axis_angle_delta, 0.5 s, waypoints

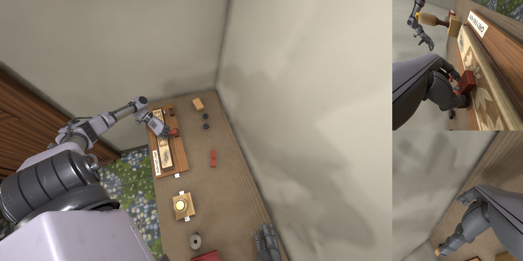R 356 -171 1001, 60 80 -8, 33 -34 -88, 96, tips 15 -12 123, 26 105 124, 5 106 125, -16 106 122, -40 102 103. L 329 462 836, 57 -29 -77, 29 95 -14, 15, tips 14 -26 124, 22 -65 125, 5 -45 63, -12 -43 56, -28 -41 51. Base. Head 50 63. Camera 201 48 1651, 29 35 -89, 77 -64 0

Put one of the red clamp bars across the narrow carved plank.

right position: 0.0 0.0 0.0; thumb: 0.0 0.0 0.0; index: 0.0 0.0 0.0
left position: 0.0 0.0 0.0; rotation: 0.78 -0.51 -0.36 0.1; gripper: 2.6; thumb: 0.1 0.9 0.0; index: 0.1 -1.0 0.0; middle: 0.0 0.1 0.4; ring: 0.0 0.2 0.4; little: 0.0 0.1 0.3
base: 0.0 0.0 0.0
